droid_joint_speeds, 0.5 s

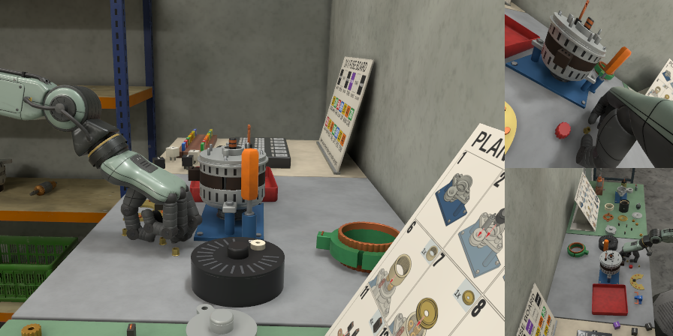R joints 32 -9 89 -7 -40 11, 454 -228 2, 4 -3 -100, 78 -62 5, 13, tips 22 32 129, 24 76 131, 8 52 88, -13 48 79. Torso joints 817. Base. Camera 238 -950 323, 45 86 -25, 89 -46 2

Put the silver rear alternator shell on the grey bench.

[0.00, -0.05, 0.30, 0.03, -0.25, -0.04, 0.94, -0.001, 0.011, 0.000, 0.000, 0.000, 0.000, 0.001, 0.000, 0.002, 0.000, 0.000, 0.000, 0.000, 0.000, 0.000, 0.000]
